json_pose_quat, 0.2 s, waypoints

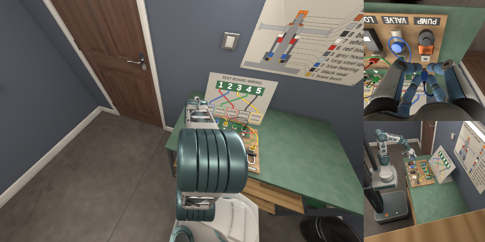R 420 239 122, 34 -1 -94, 64 73 22, 25, tips 0 -21 157, 21 0 158, 0 22 158, -22 0 158. Base. Head 20 52. Camera 11 188 705, 58 21 -79, 33 -94 0
{"arm": {"position": [0.420, 0.239, 0.122], "rotation": [0.163, 0.361, 0.916, 0.058], "gripper": 0.025, "thumb": [0.000, -0.021, 0.157], "index": [0.021, 0.000, 0.158], "middle": [0.000, 0.022, 0.158], "ring": [-0.022, 0.000, 0.158]}, "base": [0.000, 0.000, 0.000], "head": [0.341, 0.909]}

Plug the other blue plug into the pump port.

{"arm": {"position": [0.420, 0.241, 0.107], "rotation": [0.161, 0.362, 0.916, 0.061], "gripper": 0.010, "index": [0.022, 0.000, 0.158], "middle": [0.000, 0.010, 0.153], "ring": [-0.010, 0.000, 0.153]}}
